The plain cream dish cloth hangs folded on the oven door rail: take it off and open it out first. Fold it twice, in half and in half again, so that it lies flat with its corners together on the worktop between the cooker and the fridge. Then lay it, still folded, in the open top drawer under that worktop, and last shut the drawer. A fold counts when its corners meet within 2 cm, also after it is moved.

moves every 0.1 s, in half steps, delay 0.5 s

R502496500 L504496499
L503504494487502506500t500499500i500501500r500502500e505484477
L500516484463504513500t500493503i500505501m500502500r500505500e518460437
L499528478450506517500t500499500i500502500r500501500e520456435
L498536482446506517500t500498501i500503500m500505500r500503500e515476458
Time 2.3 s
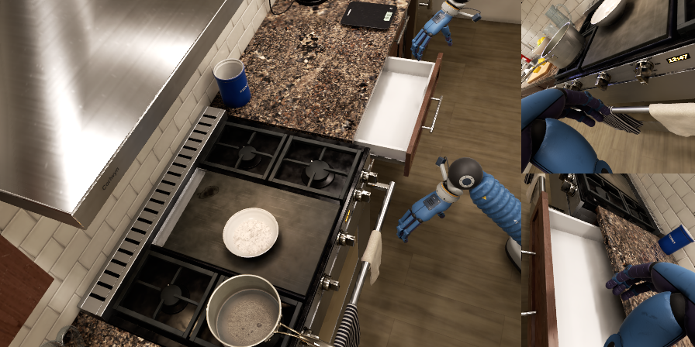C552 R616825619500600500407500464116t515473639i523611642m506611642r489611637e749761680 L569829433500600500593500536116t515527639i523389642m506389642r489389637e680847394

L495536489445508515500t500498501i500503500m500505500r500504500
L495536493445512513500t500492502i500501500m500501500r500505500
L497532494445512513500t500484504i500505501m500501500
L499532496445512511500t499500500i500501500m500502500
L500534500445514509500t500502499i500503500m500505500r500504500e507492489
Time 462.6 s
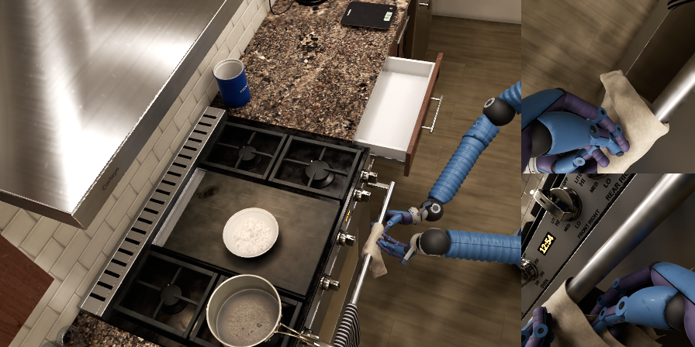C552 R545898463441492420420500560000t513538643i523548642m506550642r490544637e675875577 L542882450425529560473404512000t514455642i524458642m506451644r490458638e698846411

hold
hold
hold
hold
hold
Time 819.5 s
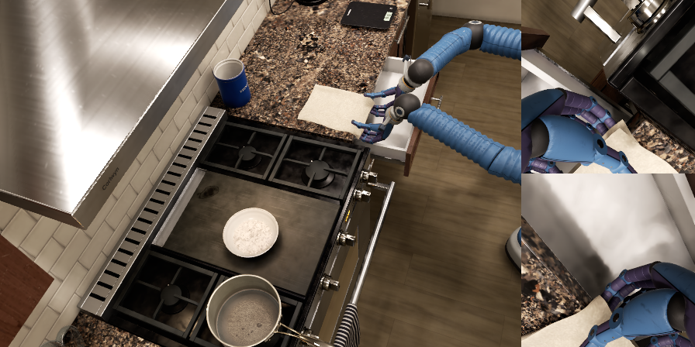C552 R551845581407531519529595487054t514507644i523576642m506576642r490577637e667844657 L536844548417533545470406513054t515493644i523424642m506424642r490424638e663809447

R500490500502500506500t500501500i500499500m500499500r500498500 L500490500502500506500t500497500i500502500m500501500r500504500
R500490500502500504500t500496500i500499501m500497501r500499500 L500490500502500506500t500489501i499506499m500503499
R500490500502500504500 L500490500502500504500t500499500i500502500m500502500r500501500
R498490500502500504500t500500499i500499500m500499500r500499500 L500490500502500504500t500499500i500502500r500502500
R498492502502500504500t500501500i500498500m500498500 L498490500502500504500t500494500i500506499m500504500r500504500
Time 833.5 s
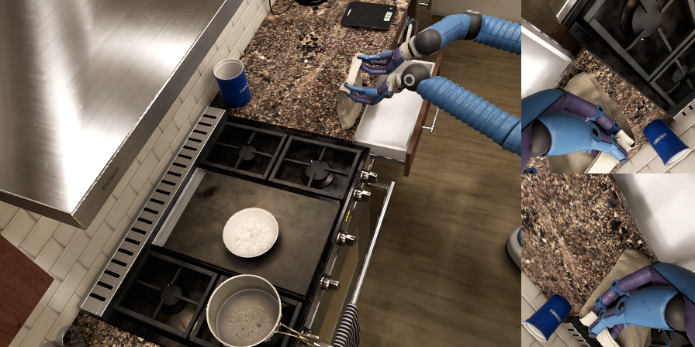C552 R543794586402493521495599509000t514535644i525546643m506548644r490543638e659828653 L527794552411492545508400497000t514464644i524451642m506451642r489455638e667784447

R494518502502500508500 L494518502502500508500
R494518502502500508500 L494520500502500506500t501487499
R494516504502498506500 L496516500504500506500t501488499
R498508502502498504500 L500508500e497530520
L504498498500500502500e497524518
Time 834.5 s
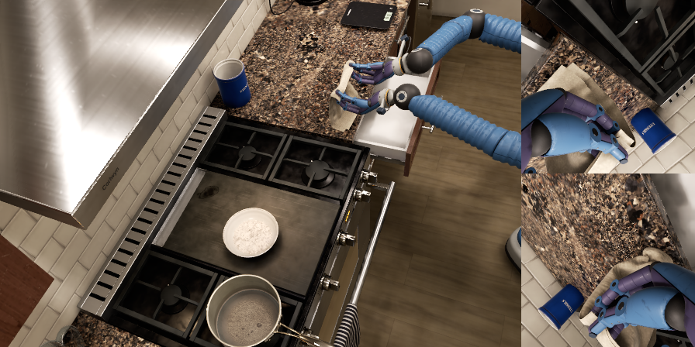C552 R536805589405475517478596516000t514536644i525546643m506548644r490543638e666831658 L520804555414474544524404489000t514464644i524450642m506450642r489455638e665795451

Lt502483498i497510496
Lt502480497i497511495m500506497
R504490498 L506492498t502476496i497512494m499507496
R510470496498502496500 L512472495498500496500t503474495i497514493
R516448495496502492500 L518452493496500492500
R518438493496500490500 L520440491496500490500t503477496i498512494m500507497
R518440491495500488500 L522444491495500488500t503474496i497514494m500508497r500502500
R522446489495500488500 L522450489495500488500
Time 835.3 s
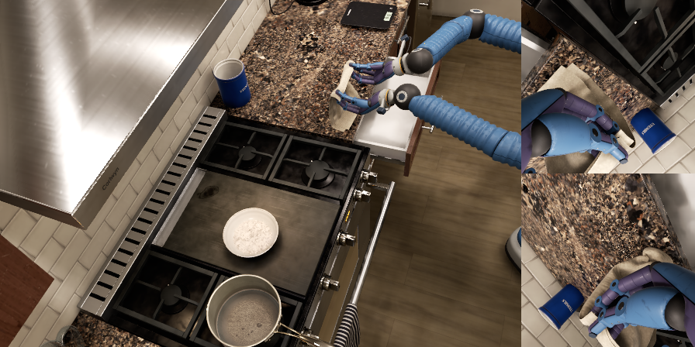C552 R536804589405475517478596516000t514536644i525546643m506548644r490543638e665832658 L521804555414474544524404489000t514464644i523451643m506450642r489455638e665796450

R526450489493500486500 L526454489495500486500r500502499
R531458487491502484500 L531460487493500482500
R535464484491502480500 L537464482491500480500
R539470482491502478500 L539470480491500478500
R539472482491502478500 L541472482491500478500
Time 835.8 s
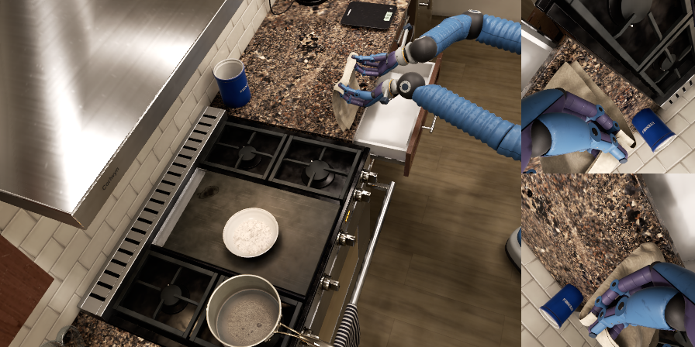C552 R539795588403482519484598513000t514536644i525546643m506548644r490543638e661829655 L523795554413480545519402492000t514464643i524451642m506450642r489455638e666788449

R539478482491502482500r500498499 L541480482491500482500
R537486484493502486500 L539486482493500486500
R535494484496500490500e500494500 L535494482496500490500
R533500484498500494500 L535500484498500492500
R533506486498500496500 L533506484498500494500
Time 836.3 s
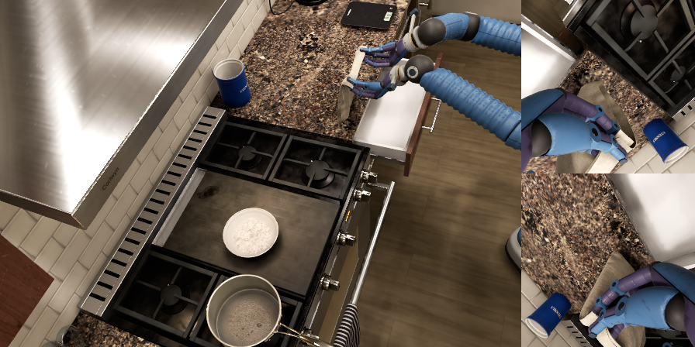C552 R547785584402501520502600506000t514536644i525546643m506548644r490543638e655826649 L531786550411499545501400499000t514464644i523451643m506451642r489456638e668780446

R529510487498500496500 L529510487498500496500
R522512491498502496500 L522514491
R514516493 L514516493500500498500
R508522496500500498500 L510522496498502496500t502478497i498512495m500507497
R506524498 L506524496t503475496i497513494
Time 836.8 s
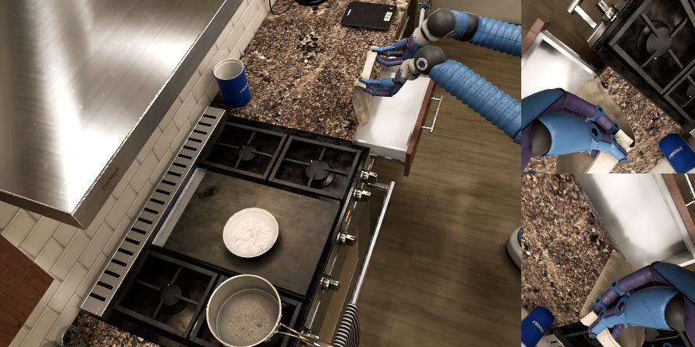C552 R555783580403513521513599500000t514536644i525546643m506548644r490543638e653824647 L540784547412512545489401505000t514464644i523451643m506451642r489456638e670774440

R506524498500500498500 L506526498500500498500t502483498i498510496m500505498
R506524498498500496500 L506526498t501489499i498507497m500504498
R506524498 L504524498500500498500
R504520498 L504520498
R504510500 L504510498
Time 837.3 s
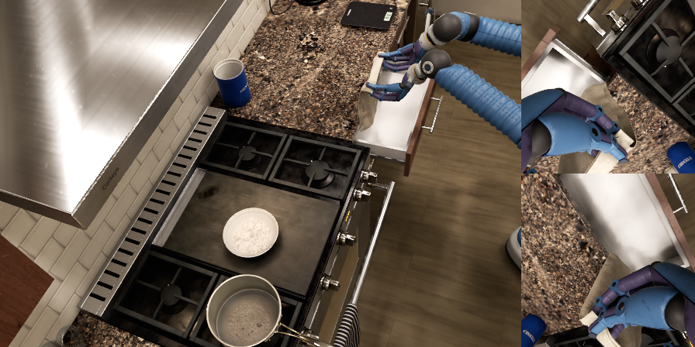C552 R561789578404516521516599499000t514536644i525546643m506548644r490543638e654825648 L546790544412516545486401506000t514464644i523451643m506451642r489456638e670775434

R504500500
hold
hold
hold
hold
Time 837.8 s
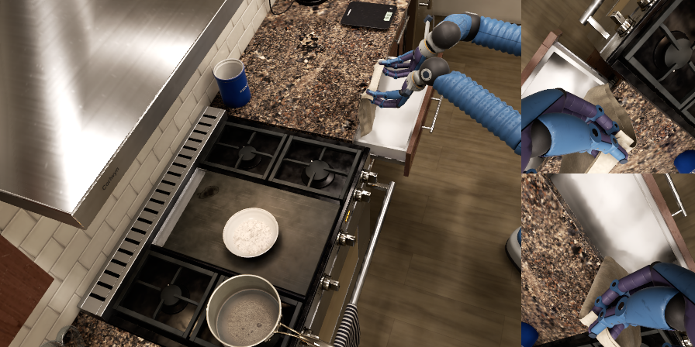C552 R561797577404518521518598498000t514536644i525546643m506548644r490542638e656827651 L546798544412517545484402507000t514464644i523450643m506451642r489456638e669778433

hold
L504496498
hold
hold
hold
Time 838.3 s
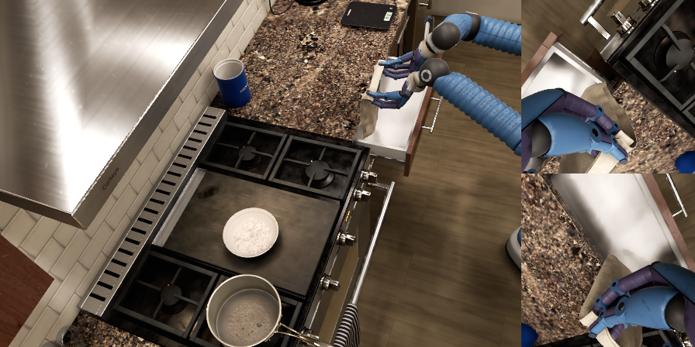C552 R561797578404518521518598498000t514536644i525546643m506548644r490542638e657827651 L546798544412517545484402507000t514464644i523450643m506451642r489456638e669779433

hold
hold
hold
hold
hold
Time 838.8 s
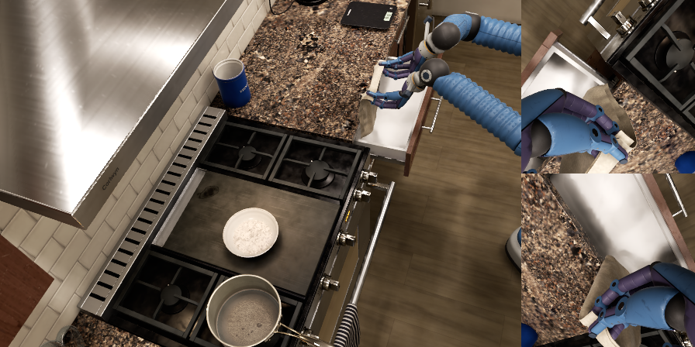C552 R561797578404518521518598498000t514536644i525546643m506548644r490542638e657827651 L546798544412517545484402507000t514464644i523450643m506451642r489456638e669779433

hold
hold
hold
hold
R486502507502500506500 L486502505502500506500
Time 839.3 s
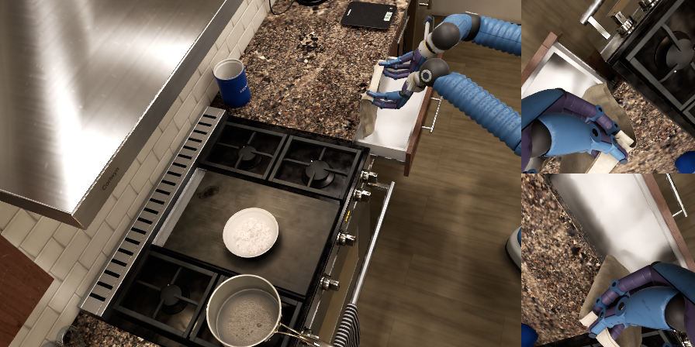C552 R561797577404518521518598498000t514536644i525546643m506548644r490542638e657827651 L546798544412517545484402507000t514464644i523450643m506451642r489456638e669779433

R469508513507500514500 L468510511505500514500
R461514518509498516500 L463514516507500516500t502487499i498508497
R463512518507498516500 L463512518507500518500t502484498i498509496m500505498
R465508518507498518500 L465508518509500518500t502481497i498510495m500506497
R465508518507498518500 L467508516509500518500t502479497i498512495
R469506515507498516500 L469506513507500516500t503476496i497513494m500507496
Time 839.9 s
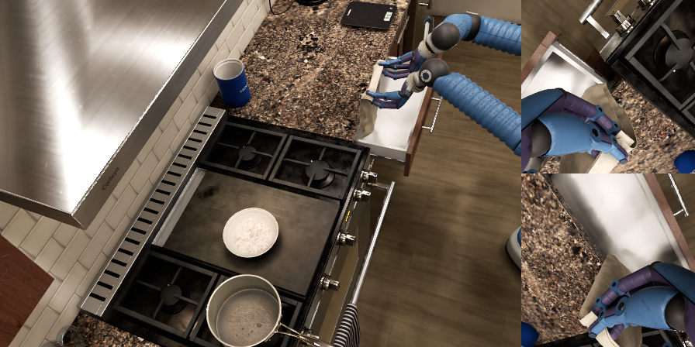C552 R561797578404518521518598498000t514536644i525546643m506548644r490542638e657828651 L546798544412517545484401507000t514464644i523450643m506451642r489456638e669779434

R473502513507498516500 L472504511507500516500t503474495i497514493m500508496
R473500513507500518500 L474502509507500516500
R473500513507500518500 L474500509507500516500
R473500513509498516500 L474500511507500516500
R475500513509498516500 L474500511507500516500
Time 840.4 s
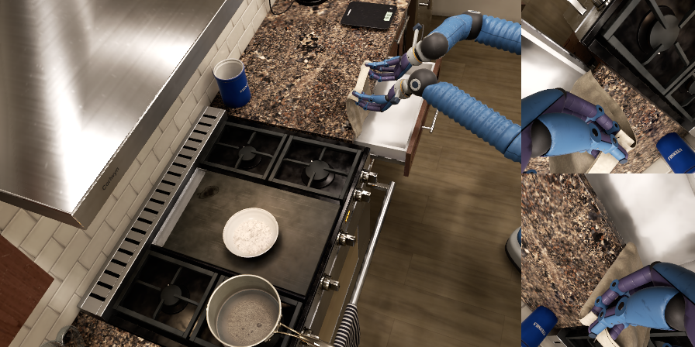C552 R549801583402501521502600505000t514536644i525546643m506548644r490542638e661829655 L534802550411499546501400499000t514464644i523451643m506451642r489456638e666786440

R475498513507498516500 L474500511507500516500t502473495
R474498511505498514500 L476500509507500516500
R484498507504500510500 L488498505504500510500
R498496502
hold
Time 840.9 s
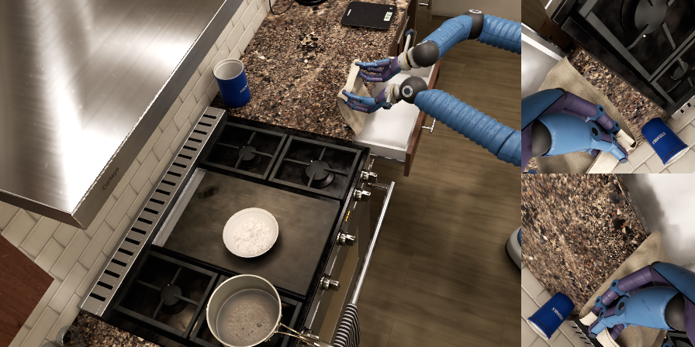C552 R541802587403485519488598512000t514536644i525546643m506548644r490543638e663831657 L525803553412484545515401494000t515464643i524451642m506451642r489456638e665792446

Lt502481497i497511495m499507497
Lt502479497i496512495
hold
Lt502477497
Lt503475496i497514494m500508496
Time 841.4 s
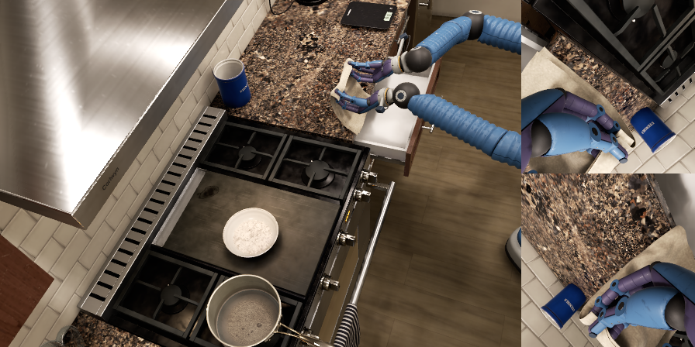C552 R535802589405475518478596516000t514536644i525546643m506548644r490543638e664832657 L520803556414474545524404490000t515464643i524451642m506450642r489456638e665796451

Lt503473495i497514493
hold
L504496498
hold
R502492500 L504494498
R502488500 L504490498502500502500
R502486500 L504490498
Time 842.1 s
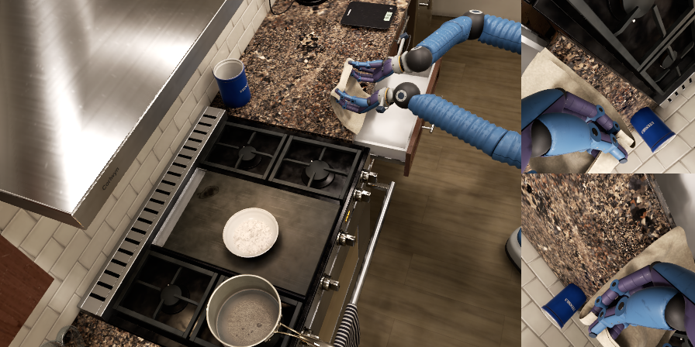C552 R535802589405475518478596516000t514536644i525546643m506548644r490543638e665832658 L520803556414474545524404490000t514464643i524451643m506451642r489456638e665796451

R504488498 L504490496
R504488498500500502500 L504490496
R502488500 L504490498
R502488500 L504492498
R502490500 L504492498
L504494498500500502500
R504494500
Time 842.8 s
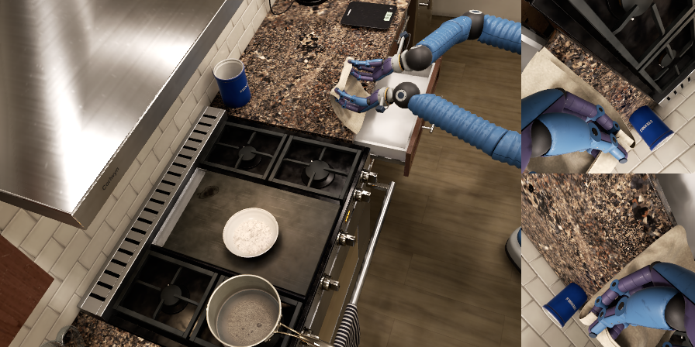C552 R535801589405475518478596516000t514536644i525546643m506548644r490543638e664832657 L520802556415473544525404489000t514464643i524451643m506451642r489456638e665796452

hold
hold
hold
L506496496
hold
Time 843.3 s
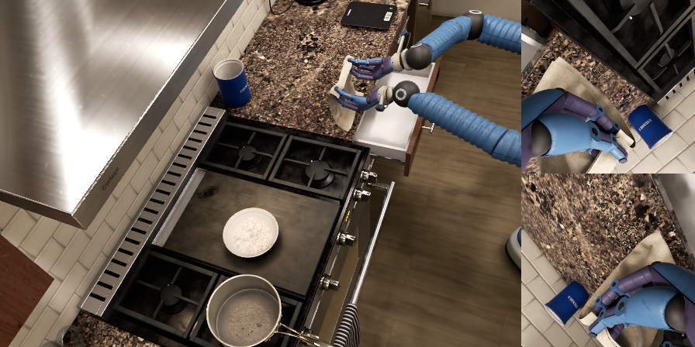C552 R535799589405474518477596516000t514536644i525546643m506548644r490543638e664831657 L520801556415472544525404489000t514464643i524451643m506451642r489456638e665796452

R508494496498500498500 L510494494498500496500
R522492491496500490500 L522492489496500490500
R533490484493500484500 L531490485493500484500
R539488482493500482500 L537488484491500480500
R537488484491502482500 L535488484491500482500e504480496
R533490486493502484500 L531490487493500484500
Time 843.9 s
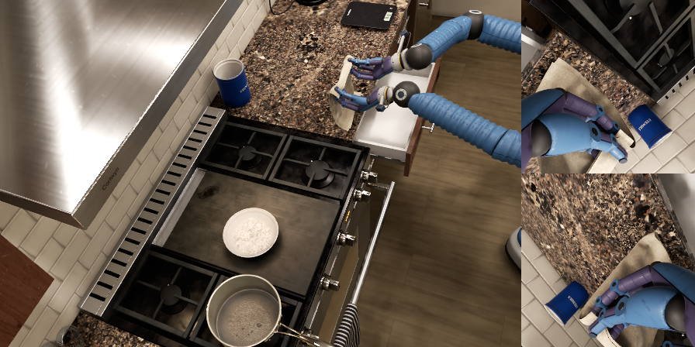C552 R535799589405474518477596516000t514536644i525546643m506548644r490543638e664831657 L520801556415472544526404489000t514464643i524451643m506451642r489456638e665796452

R527492487495500486500 L528492489495500486500
R524492491496500490500 L524494491496500490500
R520494491496500494500 L520494491496500492500
R518494491498500494500 L520492491498500494500
R518492491498500494500 L520492491498500494500
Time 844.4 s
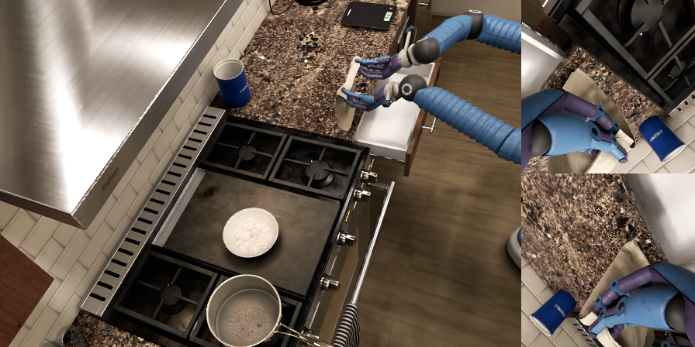C552 R542798586403488520490599511000t514536644i525546643m506548644r490543638e662830656 L526800553412486545513401495000t514464643i524451643m506451642r489456638e666790446

R520492493498502494500 L520492491498500494500
R520494493498502496500 L520492491498500494500
R520494491498500496500 L520494491498500494500
R518492491498500496500 L516494493
L510494496
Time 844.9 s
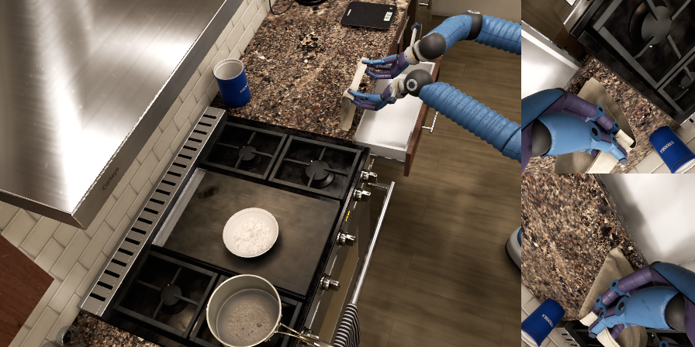C552 R548798583402498520499600507000t514536644i525546643m506548644r490543638e661830654 L531800550411496545504400499000t514464643i524451643m506451642r489456638e667786442

hold
hold
hold
hold
R498476502498500498500 L502476500500502498500
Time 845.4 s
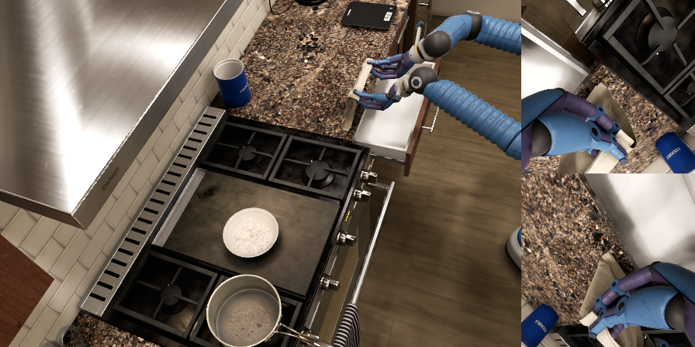C552 R552798582402502521503600505000t514536644i525546643m506548644r490543638e660829654 L535800549411501545499400501000t514464643i524451643m506451642r489456638e667784439

R494458504 L498458500498502496500t502481497i497511495m500507497
R494452502498500498500 L498450500t502484498i498509496m500506497
R498454502500500496500 L502452498500500498500t501488499i498507497m500505498
R508460498498500496500 L512458493500498496500
R518468491498500496500 L522466489498498494500
R528476489498500494500 L529474487496500494500t502486499i498508497
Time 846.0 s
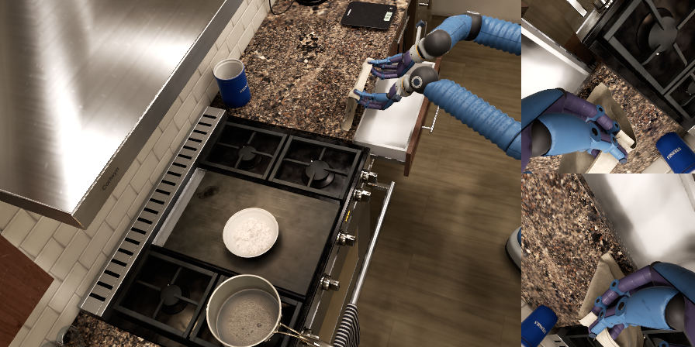C552 R552798581402503521504600505000t514536644i525546643m506548644r490543638e659829653 L536799549411502545498400501000t514464643i524451643m506450642r489456638e667783439

R535480484498500494500 L535480484498500494500t502484498i498509496m499506497
R535488484498502494500 L535488482498500494500t502481497i498511495
R531496485498502494500 L531496485498500494500t502478497i497512495m500507497
R524506489498500494500 L524508489498500496500t503476496i497513494m500508496
R518514493498500496500 L518518493498500496500t503473495i496514493
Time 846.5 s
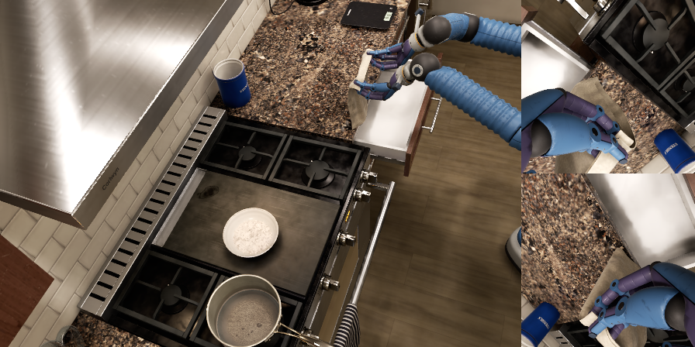C552 R551787582402507521508600503000t514536644i525546643m506548644r490543638e654826649 L536789549411506545495400502000t514464643i523451643m506451643r489456638e669778442

R514524495 L516526495
R512528495498500498500 L510528496500500498500t502477496i497512494
R504528498 L504530496t502485498i498509496m500505497
R496528502500500500500 L496528500t502488499i498507497m500505498
R490528504502500502500 L490526504500502502500
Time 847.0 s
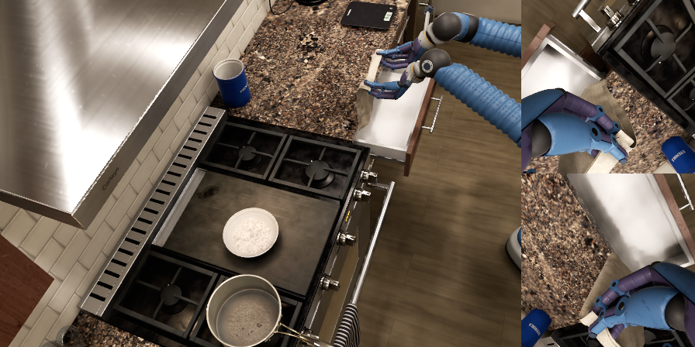C552 R560786578403513521514599500000t514536644i525546643m506548644r490543638e653826647 L544787545411512545489401505000t514464643i524451643m506451643r489456638e670774435

R486526509502500504500 L486526507502500504500
R480522509504498508500 L480522507504500508500
R474514511505498512500 L474516511505500512500
R469508515507500514500 L469510513507500514500t502485498i498509496
R463504518507500516500 L465506516507500516500t502482498i498510496m500506497
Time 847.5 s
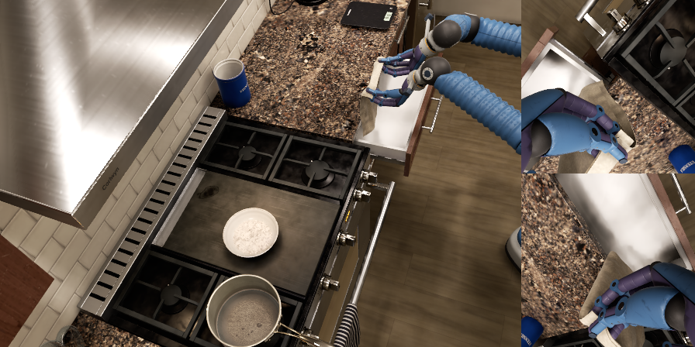C552 R561795578403515521515599499000t514536644i525546643m506548644r490543638e656828650 L545796544412514545487401506000t514464643i523451643m506450642r489456638e669778433

R463504518507498516500 L463504514507500516500t502485498i498509496
R465502516507498516500 L465502514507500516500t502482498i498510496
R469500515507498516500 L471502513507500516500t502480497i497511495m500507497
R473498513507498516500 L472502511507500516500t502477496i497512494
R475498513507500516500 L474500511507500516500t503474496i497514494m500508496
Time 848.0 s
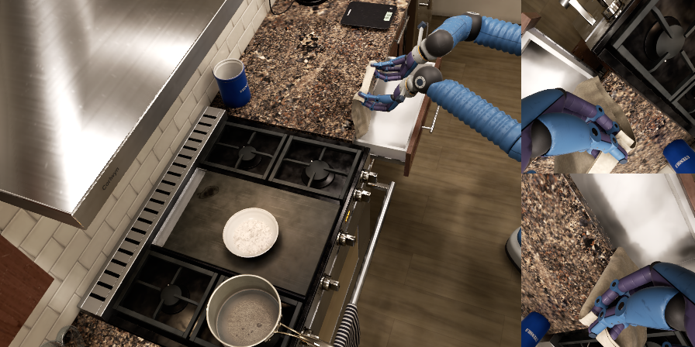C552 R554800581402506521507600503000t514536644i525546643m506548644r490543638e660830653 L538802548411505546495400502000t514464643i523451643m506451643r489456638e667784437

R474500511507500516500 L474498509507500516500t503473495i497514493
R476498511507498514500 L478498509507500514500
R480496511507498512500 L482498507507500512500
R488494507504500510500 L488496505504500510500r500502500
R494494502502500506500 L496496500502500506500
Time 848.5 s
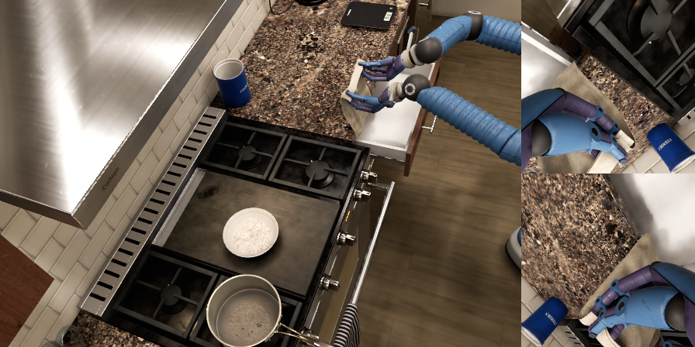C552 R544801585402491520493599509000t514536644i525546643m506548644r490543638e662831656 L528803552412490546509401496000t514464643i523451643m506451643r489456638e666790444

R498494500502500504500 L500496498502500504500
R498492502502500504500 L498494500502500504500
R498494502500500504500 L498494500502500504500
R498494502500498504500 L500496500500500504500
L502496498
